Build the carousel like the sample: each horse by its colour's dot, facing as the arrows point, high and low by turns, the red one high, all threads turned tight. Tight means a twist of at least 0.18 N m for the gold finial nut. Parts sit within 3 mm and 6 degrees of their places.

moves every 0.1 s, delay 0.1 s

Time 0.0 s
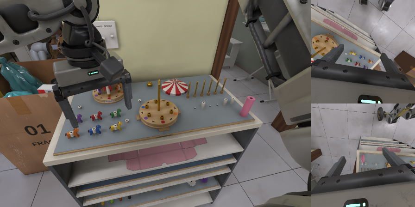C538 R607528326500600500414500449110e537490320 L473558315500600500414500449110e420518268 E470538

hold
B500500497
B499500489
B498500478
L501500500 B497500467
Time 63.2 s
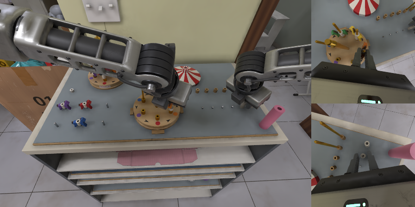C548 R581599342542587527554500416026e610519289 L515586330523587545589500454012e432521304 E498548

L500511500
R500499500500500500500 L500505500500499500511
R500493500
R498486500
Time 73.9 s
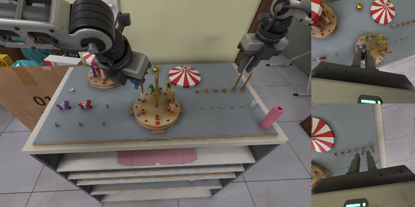C548 R579579363499599517600500506020e610518289 L491570337522587545590500455012e410512294 E498548

L502501501500501500500
hold
L499500500
R500501500
R499504500 L499500505
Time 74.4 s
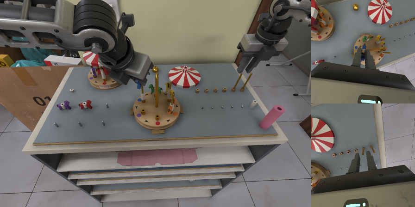C548 R579580363499599517600500506020e610518289 L492571338523587544589500454012e410513294 E498548

R499508499 L500500509
R499511499 L500502509
R500512500 L500504508
R500510500 L500507505
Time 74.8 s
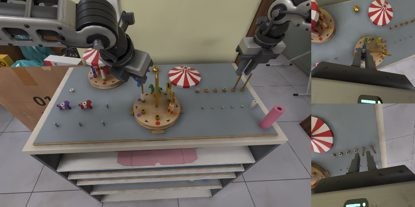C548 R579583363499599517600500506020e610519289 L491571340523587544589500455012e411513295 E498548

R500508500 L500509502
R500506500 L500509500
R500504499500500500480 L500509500
L500515500
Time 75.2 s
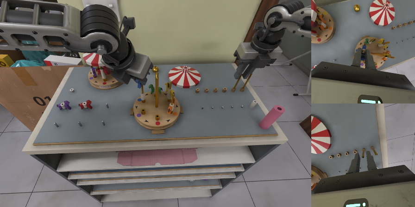C548 R579586363499599517600500506020e610521289 L491574342523587544589500455012e411515295 E498548

R500500500 L500521500
R500494500e499494500 L500523500
R499488500 L500520500
R498481499 L500513500
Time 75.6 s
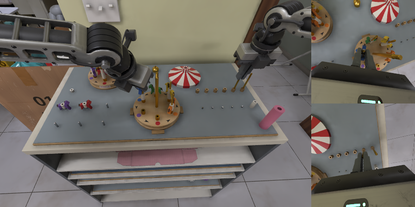C548 R579585363499599517600500505004e610519289 L491583342523587544589500455012e412520296 E498548

R494478497 L500506500500500500511
R483479490
R471482482
R462485475 L499493500
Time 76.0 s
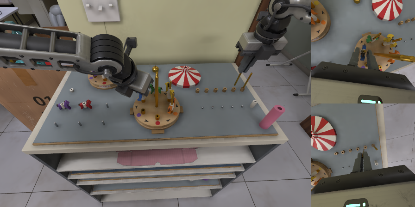C548 R575577361499598517600500506004e610516288 L491586342523587544589500455023e412521297 E498548

R458487472 L499485499e499489498
R457489469 L496476495e495484495
R457490469 L491473492e489484491
R456491469 L479476494
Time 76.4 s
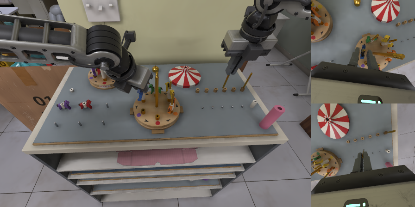C548 R559572349499598517600500505004e609512288 L491580341522587544589500455023e411518295 E498548

R456491469 L466485499
R456491469e483486510 L456493507
R455493470e479485512 L451501513
R453495473e472488516 L448507518
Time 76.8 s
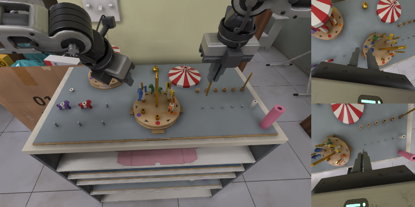C548 R538567334499598518600500505004e601506293 L475573341523587544589500455023e396516284 E498548

R451496476e467490518 L449512520500500500503
R450499481e461491519 L450516520
R449504487e456494519 L451518520
R448509497e452499518 L452520520
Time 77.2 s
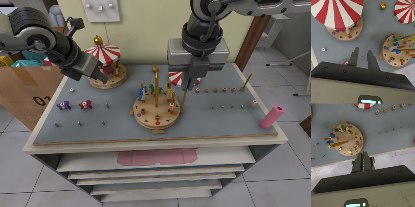C548 R517566324499598517600500505004e585502301 L453578349523587544589500455026e388521275 E498548

R449513504 L453522519
R456516510 L454525518
R465517513 L456526518
R478514512 L461526515
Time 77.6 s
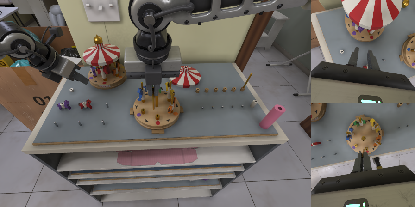C548 R497572326499599517600500505004e566505306 L433588357523587544589500455026e385526272 E498548

R488510508 L467523512
R495505503 L477517508
L486511505
L494506502e501499502
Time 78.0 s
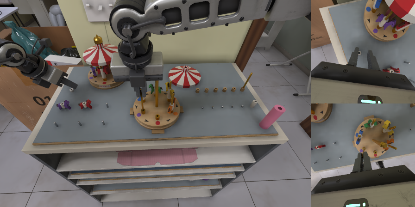C548 R492576329499599517600500505004e562507307 L421596361523587544589500455026e385529271 E498548

hold
hold
hold
R501500501 L500503500
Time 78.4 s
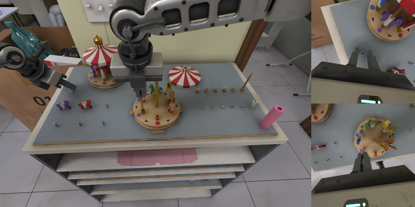C548 R492576329499599517600500506004e562507307 L420598362523587544589500455026e385529272 E498548

R501501501 L500506499
L500508499
R501501500 L500507500
R500503500 L500505500
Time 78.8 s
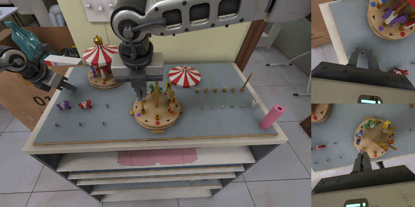C548 R492576329499599517600500506004e562507307 L420601362523587544589500455026e385530272 E498548

R500506500 L500504500500500500474
R500509500
R500510499 L500500500
R500508499 L501494500
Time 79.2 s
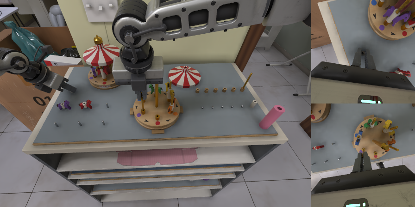C548 R492579329499599517600500506004e562509308 L420601362523587545589500455012e385531272 E498548

R500503500500500500511 L502487499
R500501500 L510480495
R500500500 L521477490
R500493500 L533476484
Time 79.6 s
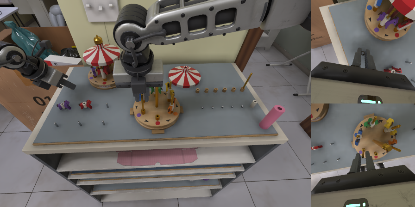C548 R492580329499599517600500506015e562510308 L424594359523587545589500455012e384528271 E498548

R502485500 L541477479
R508481499 L544479476
R518481497 L545480475
R533485495 L545481475500499500500e506489508
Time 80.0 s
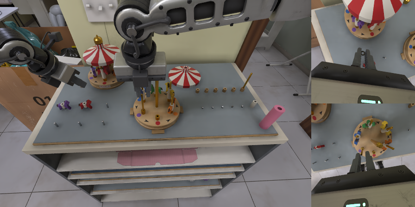C548 R496573328499599517600500505015e566506307 L442585350522587545589500455012e385524271 E498548

R546491494 L545481475500496500500e508486511
R554496493 L544483475499489500500e514487518
R556499493 L543484475499481500500e522488526
R557500494 L543484476500474500500e531484533
